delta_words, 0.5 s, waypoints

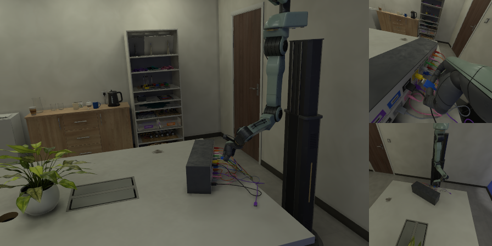R 207 672 1598, -39 92 4, 5 -2 100, 6, tips 23 38 128, 24 72 130, 8 54 75, -13 52 67. Base. Camera 1574, -1 26 97, 100 5 0

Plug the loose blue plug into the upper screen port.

R left 7 down 37 near 58 tipaway 1 cw 3 tipright 2 close 6t502513494i502487493m500500501r500500500 B500500500
